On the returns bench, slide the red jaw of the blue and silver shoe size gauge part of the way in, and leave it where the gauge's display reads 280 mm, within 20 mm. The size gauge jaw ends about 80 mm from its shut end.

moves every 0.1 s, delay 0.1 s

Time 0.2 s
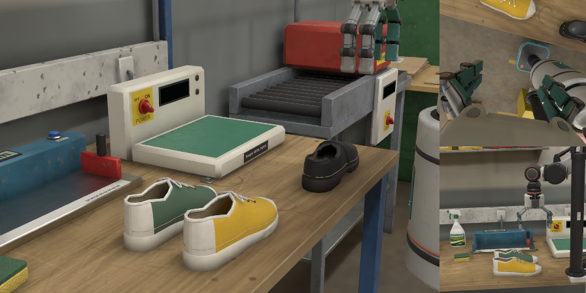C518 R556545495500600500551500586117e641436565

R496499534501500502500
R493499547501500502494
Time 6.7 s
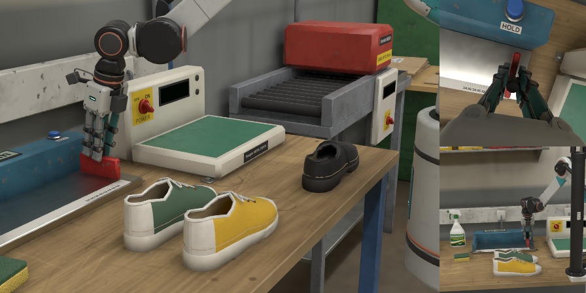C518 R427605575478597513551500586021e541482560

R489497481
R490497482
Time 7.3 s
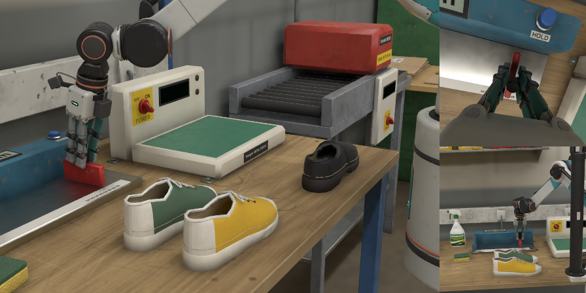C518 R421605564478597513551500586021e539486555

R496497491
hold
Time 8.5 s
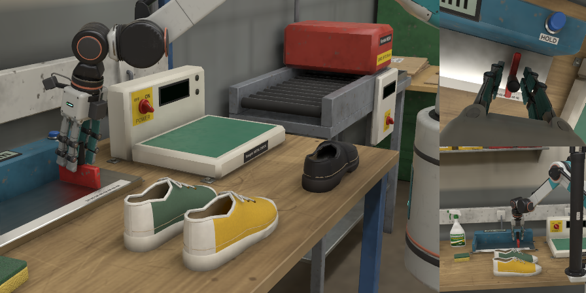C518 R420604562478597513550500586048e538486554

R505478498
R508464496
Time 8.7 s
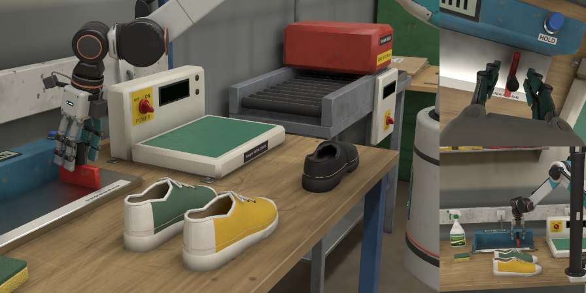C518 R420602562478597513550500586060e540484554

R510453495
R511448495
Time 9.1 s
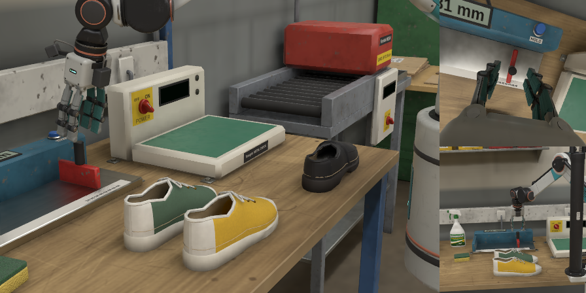C518 R424582560478597513550500586060e549471553

R508464496
R505475497
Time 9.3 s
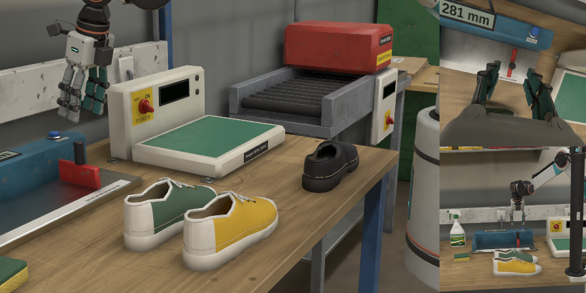C518 R426573559478597513550500586060e553467553

R503485499
R502493500
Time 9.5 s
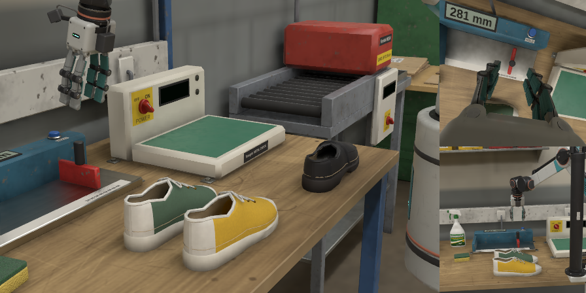C518 R426569559478597513550500586060e554466553

hold
hold
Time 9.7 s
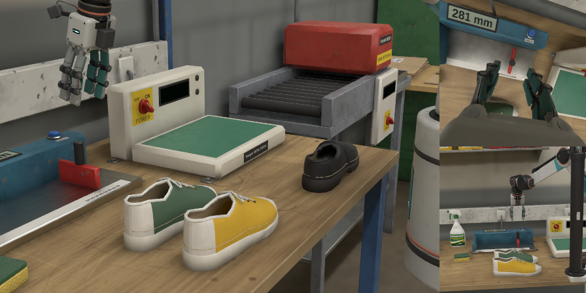C518 R427568559478597513550500586060e554466553

hold
hold
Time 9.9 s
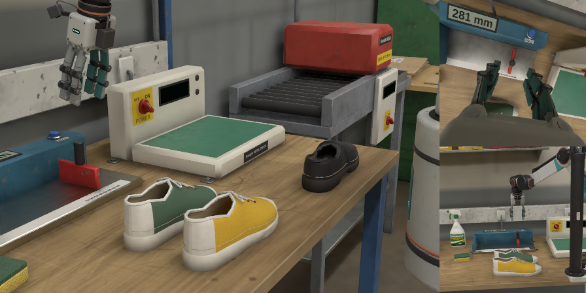C518 R427568559478597513550500586060e554466553

hold
hold
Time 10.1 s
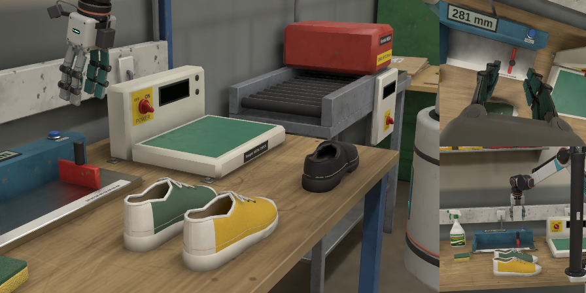C518 R427568559478597513550500586060e554466553

hold
hold
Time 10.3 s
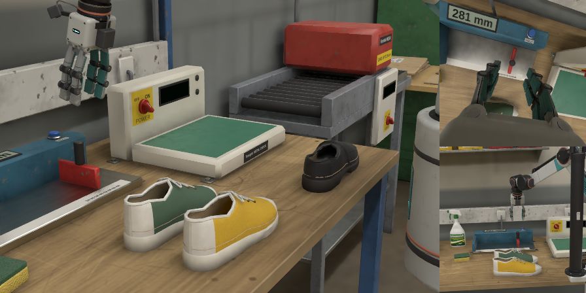C518 R427568559478597513550500586060e554466553

hold
hold
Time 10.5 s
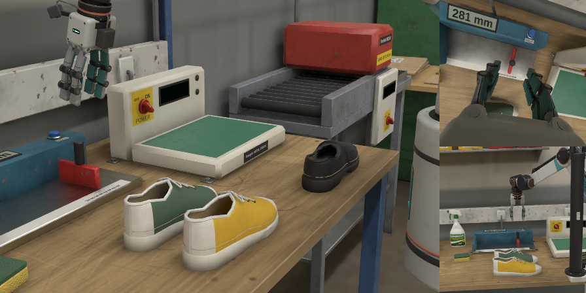C518 R427568559478597513550500586060e554466553

done
